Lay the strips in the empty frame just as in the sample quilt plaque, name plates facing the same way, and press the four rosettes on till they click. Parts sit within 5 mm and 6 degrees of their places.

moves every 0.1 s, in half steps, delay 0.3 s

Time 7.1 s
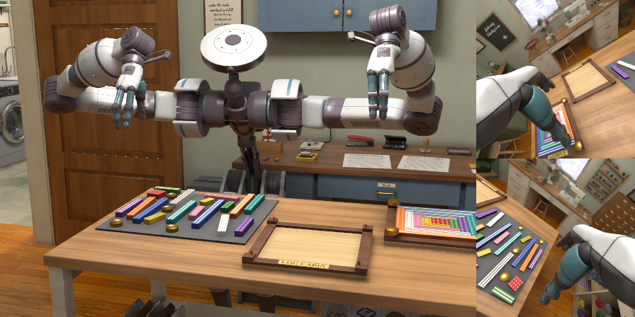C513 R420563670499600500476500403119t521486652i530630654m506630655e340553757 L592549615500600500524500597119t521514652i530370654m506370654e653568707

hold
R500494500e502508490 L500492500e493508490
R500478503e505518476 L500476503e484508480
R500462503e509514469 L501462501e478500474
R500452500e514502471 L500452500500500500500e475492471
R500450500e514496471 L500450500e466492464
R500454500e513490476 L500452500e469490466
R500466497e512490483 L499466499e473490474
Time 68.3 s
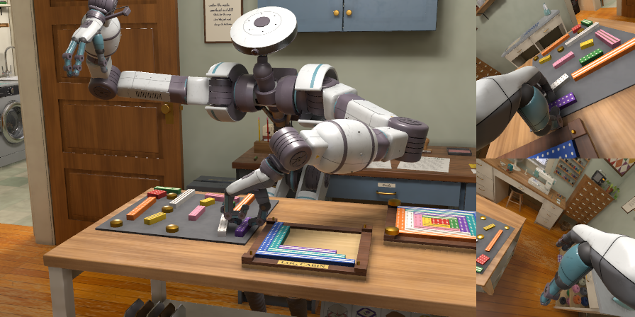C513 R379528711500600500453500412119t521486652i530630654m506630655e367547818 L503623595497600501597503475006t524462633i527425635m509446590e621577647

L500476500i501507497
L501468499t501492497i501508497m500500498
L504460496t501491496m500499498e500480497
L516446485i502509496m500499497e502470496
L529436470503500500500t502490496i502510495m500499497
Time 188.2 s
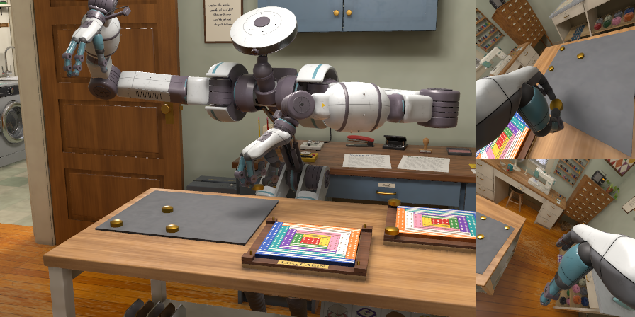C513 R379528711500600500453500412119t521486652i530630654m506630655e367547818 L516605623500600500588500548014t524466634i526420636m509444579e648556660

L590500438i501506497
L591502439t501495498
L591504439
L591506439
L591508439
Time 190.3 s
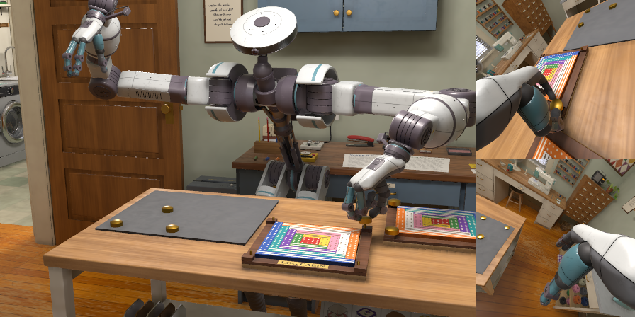C513 R379528711500600500453500412119t521486652i530630654m506630655e367547818 L579615580500600500588500548014t524466634i526420636m509444579e671559680

L500508500
L500510500t500494497
L500510500i501507497
hold
hold
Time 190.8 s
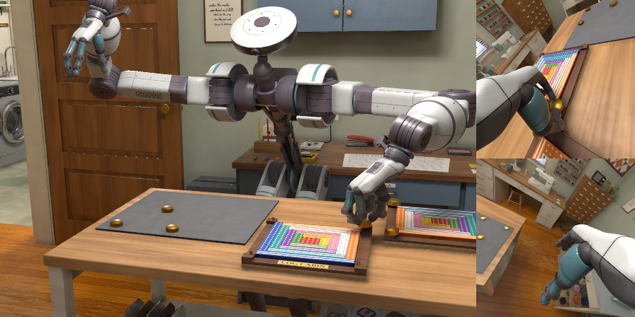C513 R379528711500600500453500412119t521486652i530630654m506630655e367547818 L579618580500600500588500548014t525467634i526420636m509444579e670559679

L499514501t500493497
L499522501
L499530501i501508497
L499536499t501492497i502510496
L497534500t501490496i502512496
L497530500t501488496i502514496
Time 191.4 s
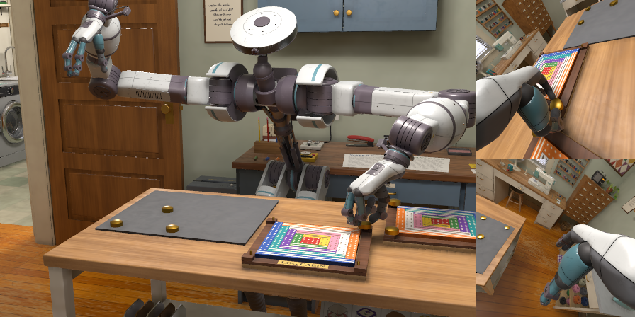C513 R379528712500600500453500412119t521486652i530630654m506630655e367547818 L579618580500600499588500548014t524466633i526419635m509444579e670560679

L497518500t502486495i503515495
L497504500i503516495
L497496500
L499492501i502514495
L499492501t501487495i502512495
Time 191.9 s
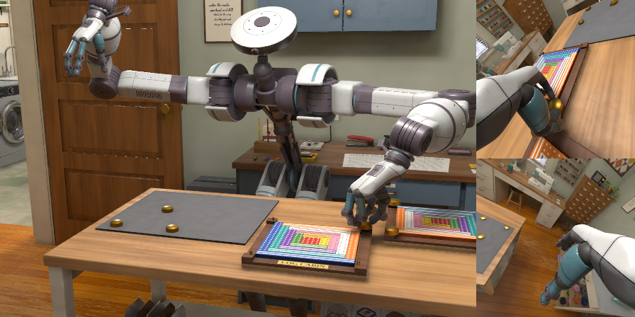C513 R379528712500600500453500412119t521486652i530630654m506630655e367547818 L579619580500600499588501548015t524467633i526419634m509444579e670560679

Lt501489495i501510495
Lt501491496i501509496
Lt501492496i501507496
Lt501494497i501505497
L499498501t500498499i500502499
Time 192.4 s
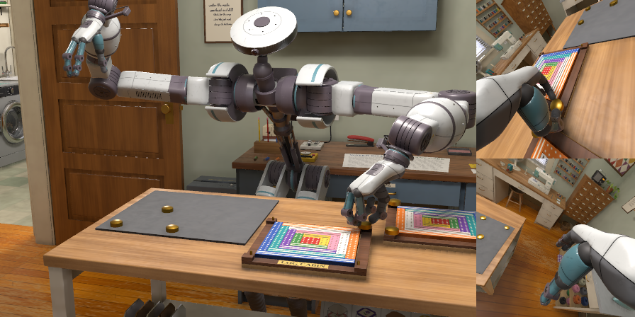C513 R379528711500600500453500412119t521486652i530630654m506630655e367547818 L579618580500600500588500548014t524467635i526421636m509444579e670560679

L499500501t500501500i500499500
hold
L500500500t500502500i500499500
Lt500502500i500498500
Lt500503500i499495500m500501504
Lt500505500i499492500m500500507
Lt500504499i499493499m500500507
Lt500502499m500500508
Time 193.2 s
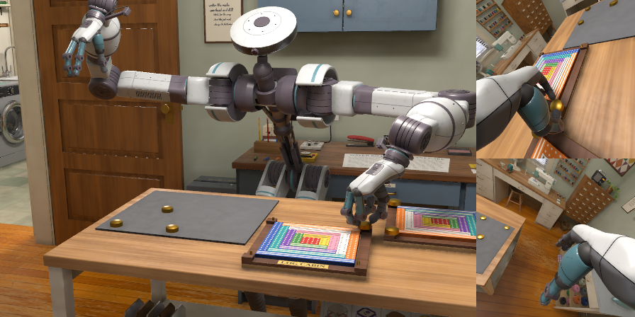C513 R379528711500600500453500412119t521486652i530630654m506630655e367547818 L579618580500600500588500548017t524469634i526419636m509444579e670560679

Lt500499499m500500507
Lm500501506
hold
L500494500
L500486500
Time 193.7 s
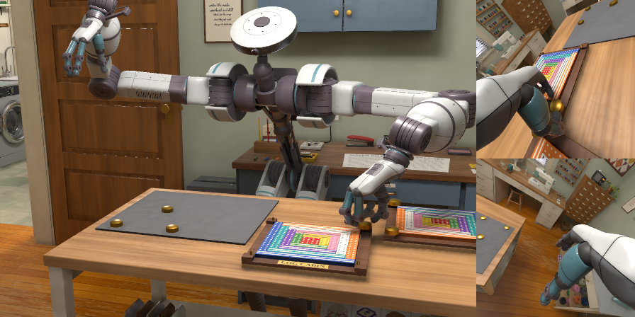C513 R379528711500600500453500412119t521486652i530630654m506630655e367547818 L579618580500600500588500548024t524473633i525411635m509445590e670560679

L500476500
L500474500
L500482500
hold
hold
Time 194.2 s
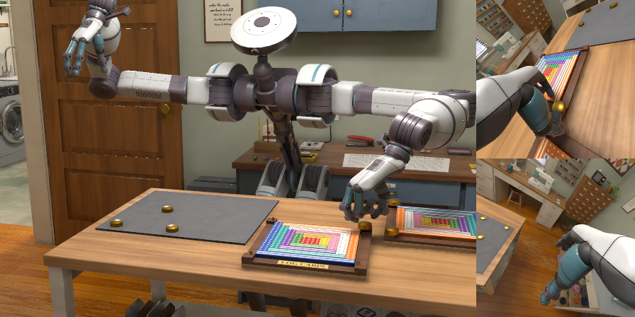C513 R379528711500600500453500412119t521486652i530630654m506630655e367547818 L579615580500600500588500548023t524472633i525411635m509446592e670559679

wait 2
L493490504
L481478509i500501500
L457474518
L433478528e488488484
L411482537
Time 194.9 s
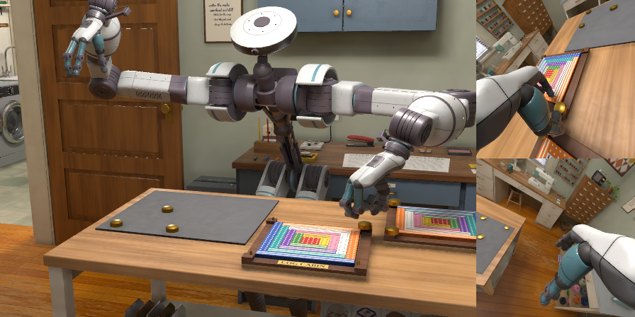C513 R379528711500600500453500412119t521486652i530630654m506630655e367547818 L578613580500600500588500548023t524472633i525411635m509446592e670559679

L400486542
L397494545
L395496546
L395498546e464496465
L395500546e460492463
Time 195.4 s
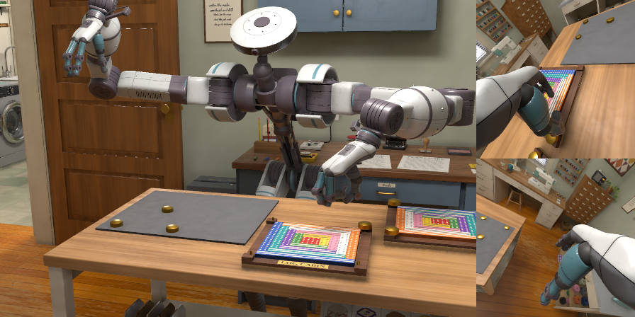C513 R379528711500600500453500412119t521486652i530630654m506630655e367547818 L560607588501600500588500548023t524472633i525412635m509446592e666557675

L395500543e450494459
L394502545e446496457
L395506546e443498457
L395506546e436500456
L395502543e432498457
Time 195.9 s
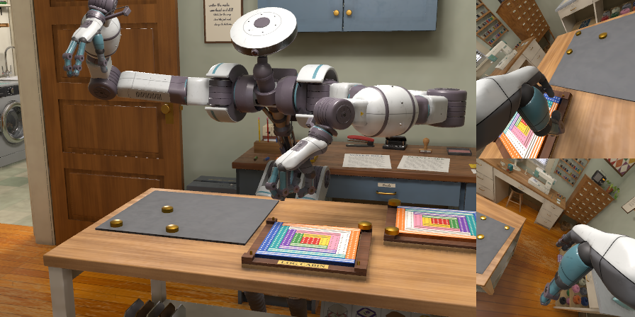C513 R379528711500600500453500412119t521486652i530630654m506630655e367547818 L532607599501600500588499548023t524472633i525412635m509446592e655556664

L397506545e428498458
L397508545e426498459
L395510546e422500461
L395512546e412500462
L395510543e413500466
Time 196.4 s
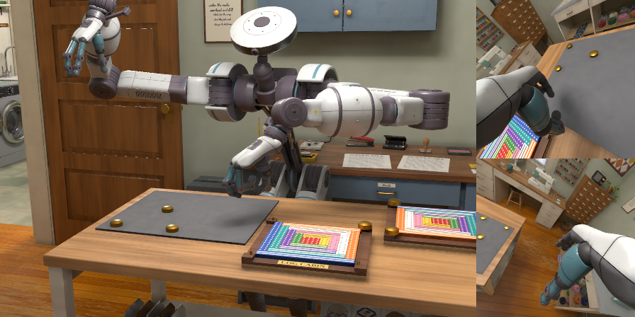C513 R379528711500600500453500412119t521486652i530630654m506630655e367547818 L503608611501600500588499548023t524472633i525412635m509446592e637556652

L397514545e405504469
L397514545e406504473
L397518545e405506477
L400520542e403508481
L412526538e411512487
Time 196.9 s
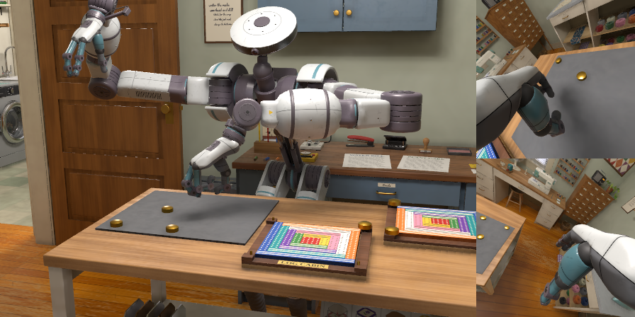C513 R379528711500600500453500412119t521486652i530630654m506630655e367547818 L475611623501600500588499548023t524472633i525412635m509446592e613556642

L428530532e430516492
L456526520e458514496
L480524511
L494512503
hold
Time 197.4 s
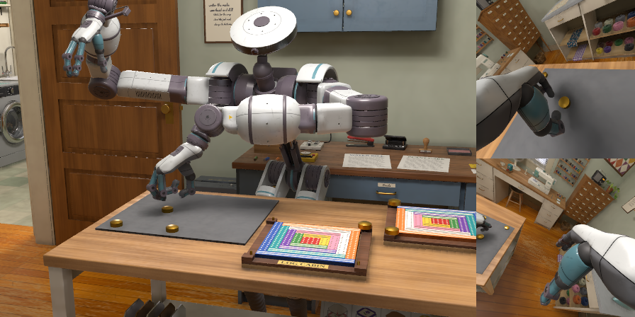C513 R379528711500600500453500412119t521486652i530630654m506630655e367547819 L451617633501600500588499548023t524472633i525412635m509446592e589558638

hold
hold
L500508500
L501516501
L501520501
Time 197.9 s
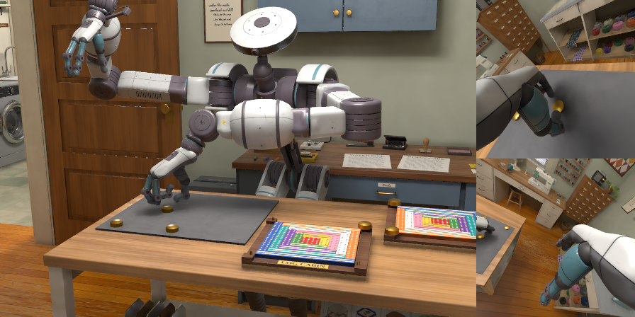C513 R379528711500600500453500412119t521486652i530630654m506630655e367547818 L448620635500600500588500548023t524472633i525412635m509446592e586560638

L500518500t500499500i500502500
L500512500t500495500i500505500
L500506500
Li500505500
Lt500498500i500505500
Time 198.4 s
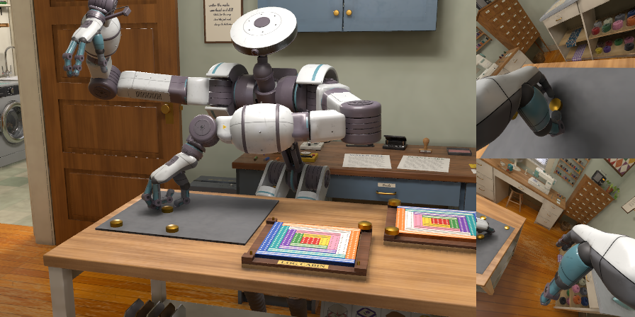C513 R379528711500600500453500412119t521486652i530630654m506630655e367547818 L448624635500600500588500548022t524472633i525413635m509446592e586562638

hold
Lt500500499i500503499
Lt501499499m500500498
Lt501497499i501504499
Lm500500497
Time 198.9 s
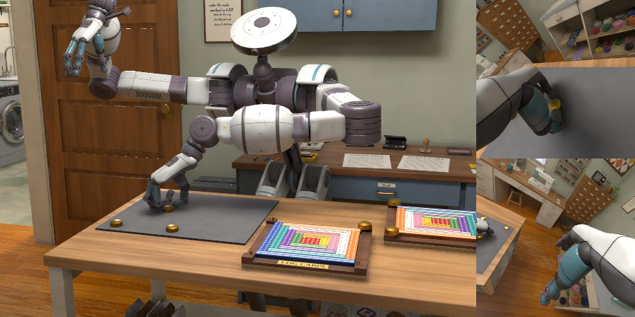C513 R379528711500600500453500412119t521486652i530630654m506630655e367547818 L448625635500600500588500548015t524468634i526419635m509446592e586562638

Lt500497499
Lm500500498
L500500500
L500494500m500500499
L500486500m500500499
L501476499i500504498
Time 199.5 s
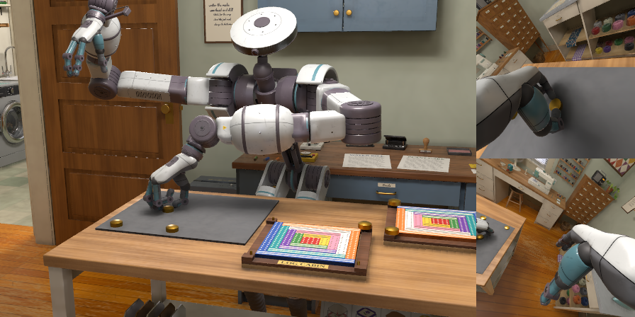C513 R379528711500600500453500412119t521486652i530630654m506630655e367547818 L448624635500600500588500548014t524467633i526419635m509446589e586562638

L504468496t500497499i501505498m500500498e506478500
L513462493m500500498e517474501
L534456484t500496498i501506497m500500497e538476503
L558454471t500494498i501508497m500500497e561478506
L578456460t500493498e579478511
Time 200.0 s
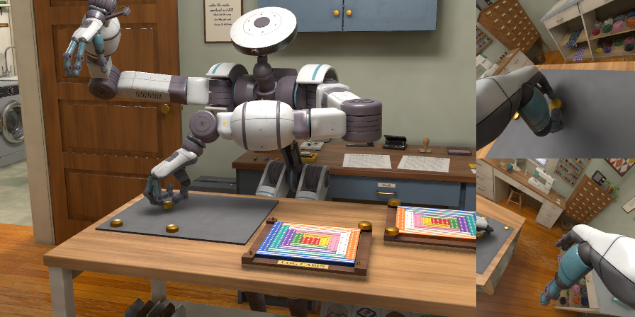C513 R379528711500600500453500412119t521486652i530630654m506630655e367547818 L448620635500600500588500548014t525466633i526419636m509446588e586560638

L589464455t500493497m500499497
L592472452t500492497i501509496
L594478451t501491497i502510496m500499497
L594484451m500500497e590496526
L596488451t501492497i502509496e584494528
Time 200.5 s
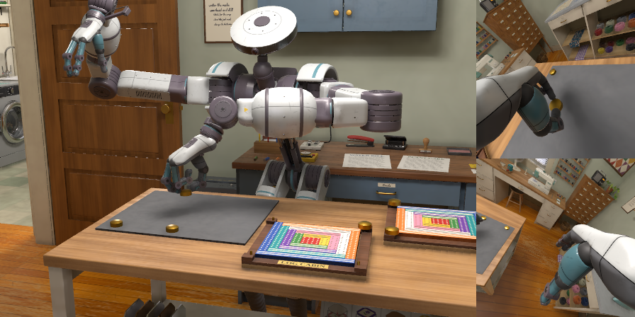C513 R379528711500600500453500412119t521486652i530630654m506630655e367546819 L464609627500600500588500548014t524467634i526420636m509445584e603554640

L596492451m500500498e581496531
L596496451t501493497e577504532
L596500451e573508533
L595506449i501508497e568508535
L594512451e564504536
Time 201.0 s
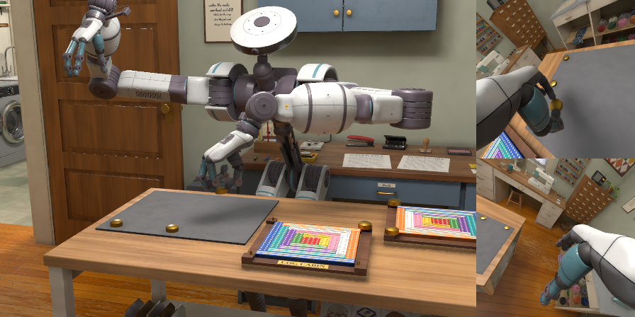C513 R379528711500600500453500412119t521486652i530630654m506630655e367547819 L490605614500600500588500548014t524467634i526420636m509445579e626554647

L591522453
L573532461
L553540472
L527536485
L509524495t501494497
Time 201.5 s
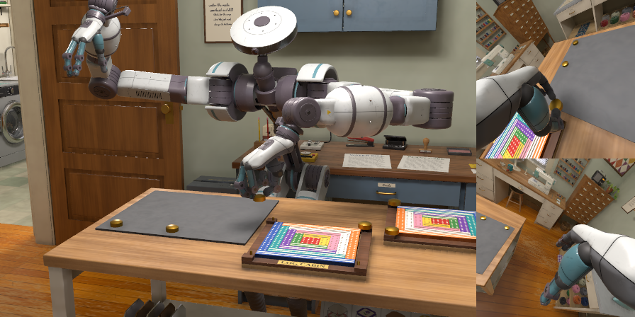C513 R379528711500600500453500412119t521486652i530630654m506630655e367547819 L515607601500600500588500548014t524467634i526420636m509445579e644556657

L500512500i501507497
L500504500
hold
hold
L497504497
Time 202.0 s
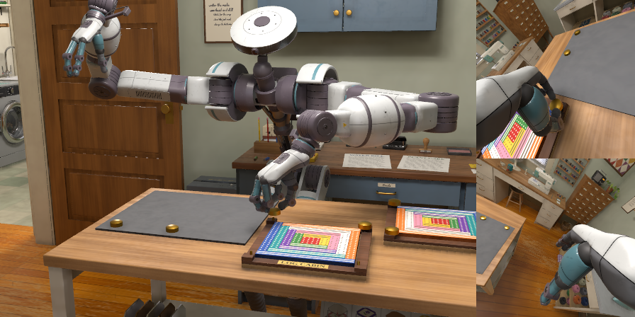C513 R379528711500600500453500412119t521486652i530630654m506630655e367547819 L523615597500600500588500548014t525467634i526420636m509445579e648559659

L497508494
L496510493
L497510494
L497510497
L500510500
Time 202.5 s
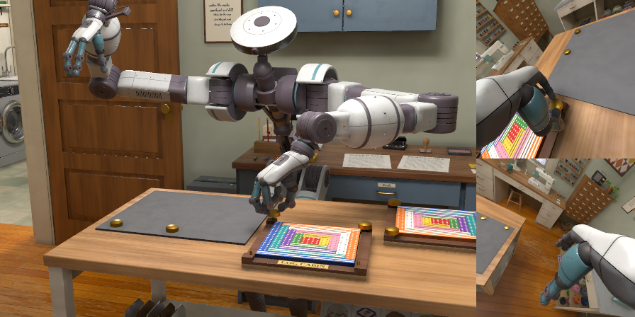C513 R379528711500600500453500412119t521486652i530630654m506630655e367547819 L523616596500600500588500548014t525467634i526420636m509445579e647559659

L500510500
L500510500
hold
hold
L500514500t499493497i501509496
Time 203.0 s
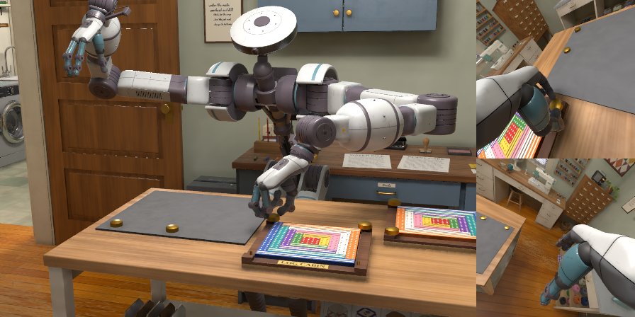C513 R379528711500600500453500412119t521486652i530630654m506630655e367547819 L522618596500600500588500548014t525467634i526420636m509445579e647560659

L500522500
L500530500
L500536500t500491497i502511496e499502499
L500536500t501489496i502512496
L499532499t501487496i502514496
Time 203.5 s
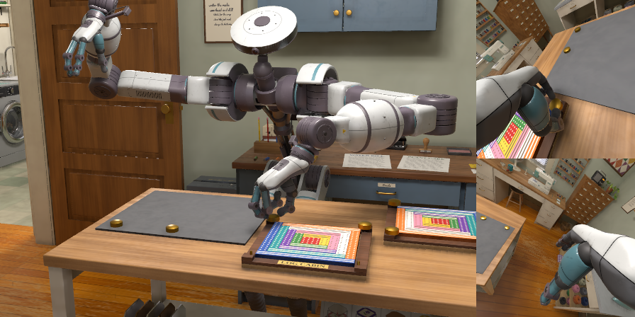C513 R379528712500600500453500412119t521486652i530630654m506630655e367547819 L522619596500600499588501548015t525467633i526419635m509445579e647561659

L499518499t501486495i503516495
L499504499t501485495
L499498499
L500492500t501486494i502514494
L500492500t501487495i502513495
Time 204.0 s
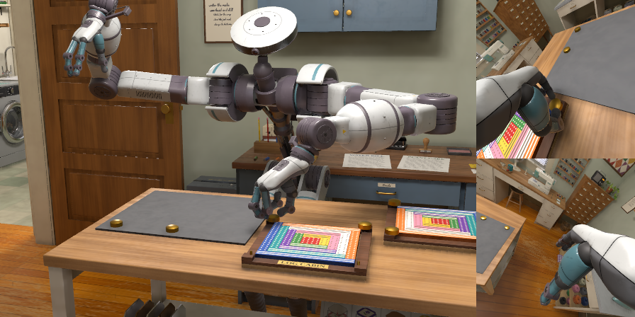C513 R379528712500600500453500412119t521486652i530630654m506630655e367547818 L522619596500600500588500548015t525467633i526419635m509445579e647560659

Lt500488495i501511495
Lt500490496i501510496
Lt500491496i501508496
Lt500494497i501506497
L500498500t500498499i500502499
L500500500t500501500i500499500
L501500499
Lt500502500i500499500
Lt500503500i499496500m500501503
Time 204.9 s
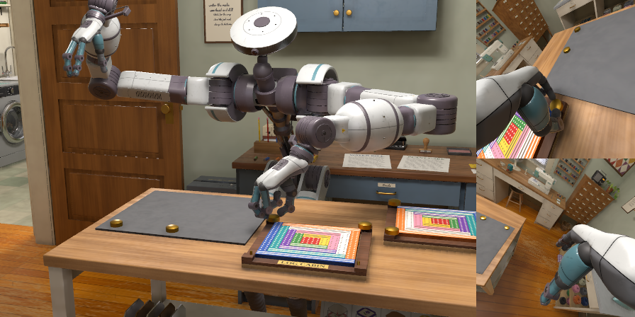C513 R379528711500600500453500412119t521486652i530630654m506630655e367547818 L522618596500600500588500548014t524467634i526420636m509445579e647560659

Lt500505500i499493500m500500507
Lt500505500i499492499m500500507
Lt500502499m500500508
Li500498499m500500507
Lm500501506
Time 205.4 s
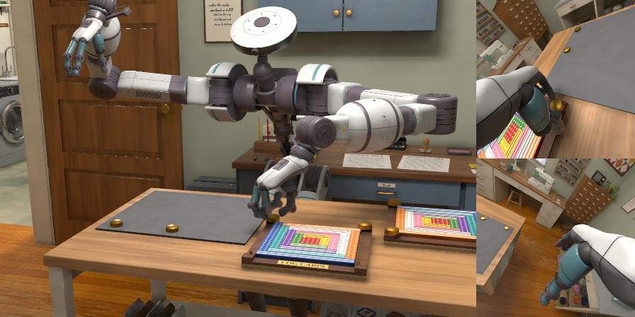C513 R379528711500600500453500412119t521486652i530630654m506630655e367547818 L522618596500600500588500548021t524472634i525415636m509445583e647560659

L500494500
L500486500
L500478500
L500474500
L500482500
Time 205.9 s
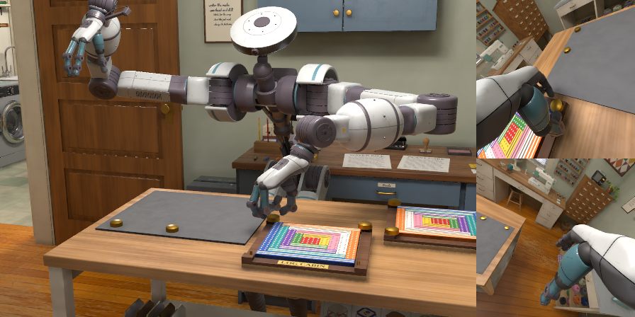C513 R379528711500600500453500412119t521486652i530630654m506630655e367547818 L522618596500600500588500548024t524473633i525411635m509446592e647560659

hold
hold
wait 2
L494488503t500499500
L484478504
L460474504e472486482
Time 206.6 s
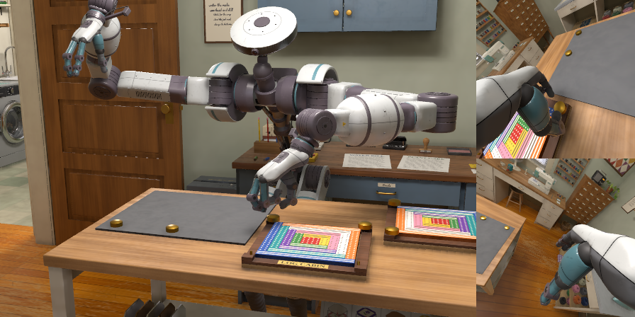C513 R379528711500600500453500412119t521486652i530630654m506630655e367547818 L522614596500600500588500548024t524473633i525411635m509446592e647559659

L436478505e454486472
L413482507e438490463
L402488510500500500500e426492459
L398492511e419492461
L395492511e416492463
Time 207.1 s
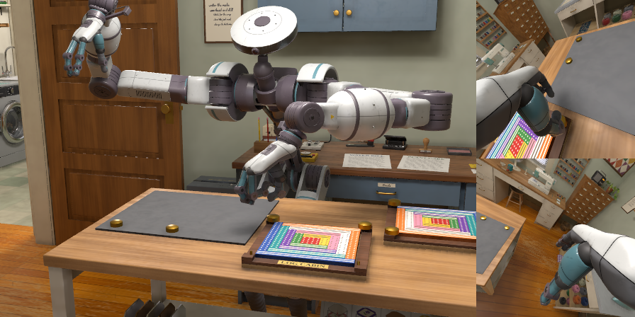C513 R379528711500600500453500412119t521486652i530630654m506630655e367546819 L512608597500600500588500548023t524472633i525411635m509446592e641557655

L396500512e413496466
L396504512e410498469
L396502509e412500473
L398506511e413500477
L398506511e411498482
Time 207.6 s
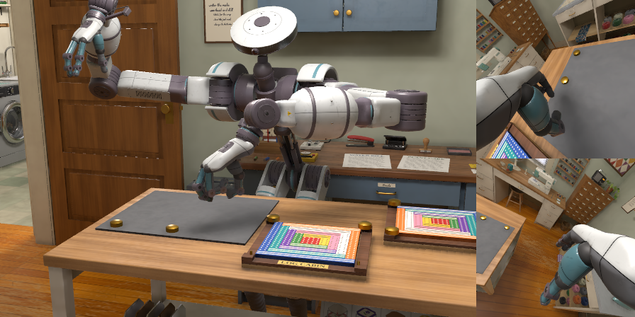C513 R379528711500600500453500412119t521486652i530630654m506630655e367547819 L485607600500600500588499548023t524472633i525411635m509446592e619555645

L396506512e403500484
L396510512e404506488
L398512511e403504493
L398516511e404504497
L398516511e402506501
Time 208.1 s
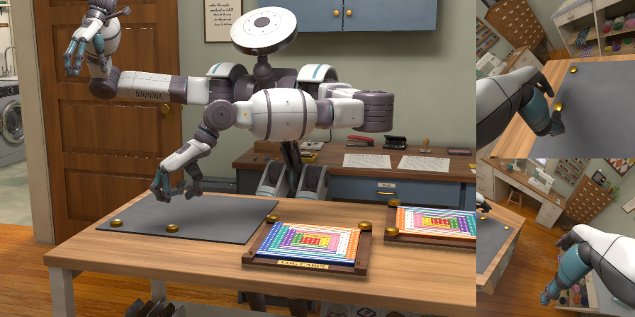C513 R379528711500600500453500412119t521486652i530630654m506630655e367547818 L457608602500600501588499548023t524472633i525411635m509446592e594554639

L399522510e401510505
L401522508e402510510
L415528509e415516511
L433532508e437518512
L460530502
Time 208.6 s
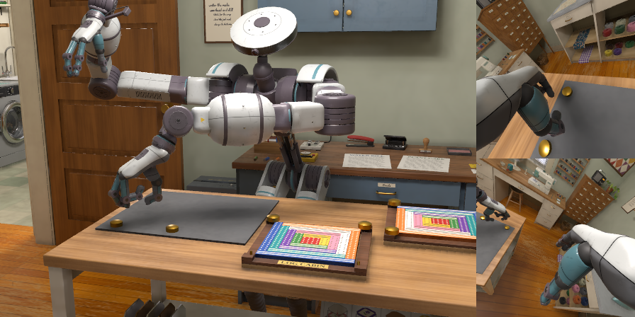C513 R379528711500600500453500412119t521486652i530630654m506630655e367547818 L429613605501600501588499548023t524472633i525411635m509446592e567556638

L482524501
hold
L500504500
hold
hold
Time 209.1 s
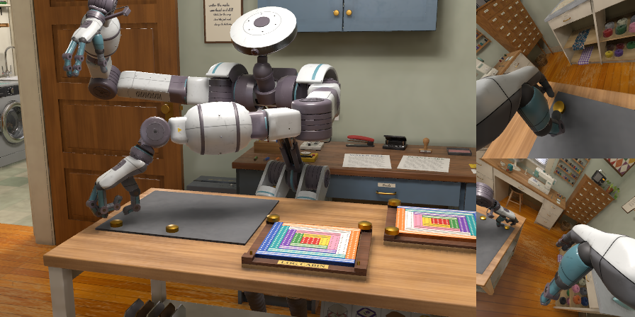C513 R379528711500600500453500412119t521486652i530630654m506630655e367547818 L416620606500600500588499548023t524472633i525411635m509446592e552560641

L501510501
L501518501
L503520500
L501516499t500499500i500502500
L500512500t500495500i500505500
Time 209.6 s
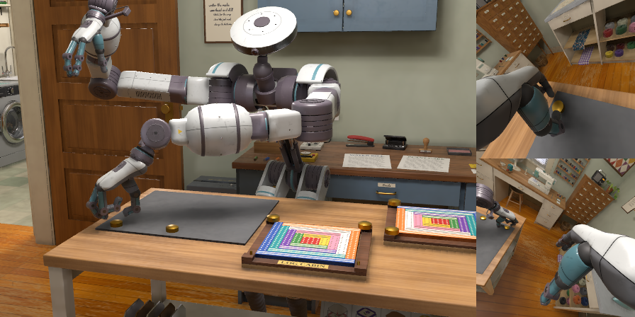C513 R379528711500600500453500412119t521486652i530630654m506630655e367547818 L417621607500600500588500548023t524472633i525411635m509446592e552561641

hold
L500502500i501505500
Li501505500
Lt500499500
Lt500498500i500499500
